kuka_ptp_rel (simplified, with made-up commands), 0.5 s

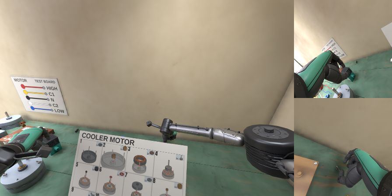R joints 89 28 -105 71 51 -65 89, 648 -185 857, 0 0 -100, 86 -51 0, 13, tips 18 27 106, 17 67 108, 6 43 75, -10 40 67, -21 39 59. L joints -4 49 13 130 12 -58 43, 516 378 1030, 55 14 -82, -79 -21 -57, 9, tips 15 -29 125, 15 -63 125, 6 -44 74, -10 -40 66, -21 -39 60. Torso joints 277. Base. Camera 136 -9 1370, 93 -9 -37, -9 -100 1

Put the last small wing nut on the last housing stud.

R: PTP_REL {A1 -2.52, A2 -2.27, A3 -2.47, A4 -3.83, A5 -1.16, A6 3.26, A7 2.70}
R: GRIP(12.9)
L: PTP_REL {A1 0.05, A2 0.09, A3 0.16, A4 0.17, A5 0.17, A6 -0.18, A7 -0.02}
L: GRIP(9.4)
SET_torso({t1 -1.1})
